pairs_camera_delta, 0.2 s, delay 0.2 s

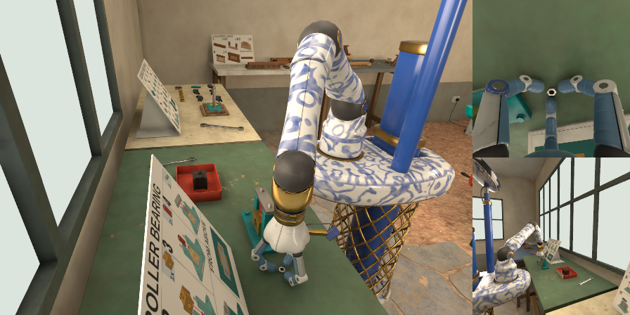R 100 248 631, -1 89 46, -56 37 -74, 25, tips 0 -21 132, 18 10 132, -18 10 132. Base. Camera 508, 2 -89 -46

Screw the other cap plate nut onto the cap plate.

position x=+0 y=+1 z=+0 grip=-9 thumb thumb_x=+0 thumb_y=+5 thumb_z=+1 index index_x=-4 index_y=-2 index_z=+1 middle middle_x=+4 middle_y=-2 middle_z=+1 | base forward=+0 left=+0 turn_left=+0.0
